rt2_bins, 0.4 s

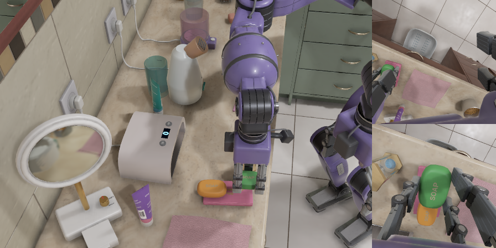R 663 136 80, 0 0 -100, 55 84 0, 46. L 572 340 259, 0 0 -100, 0 100 0, 128. Camera 1062 656 972, -29 -62 -73, -89 46 -4

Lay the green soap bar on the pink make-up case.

0 128 128 115 128 129 135 168 128 128 128 128 128 128 0
